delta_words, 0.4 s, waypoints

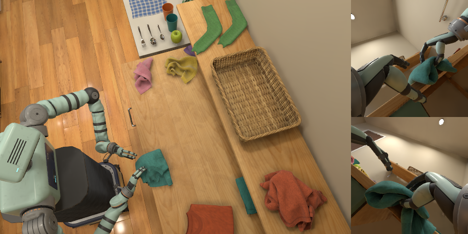R -214 1307 236, 60 38 70, 25 -93 28, 28, tips 13 19 105, 18 60 105, 3 60 105. L -276 1328 311, 89 34 -31, -32 94 11, 81, tips 12 11 103, 18 -89 104, 3 -89 105. Base. Camera 2130, -3 93 38, 100 4 0

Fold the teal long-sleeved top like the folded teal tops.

R right 0t500500500i500500500m500500500 L right 55 down 1 near 26 tipaway 0t500500500i500499500m500500500 B500500500
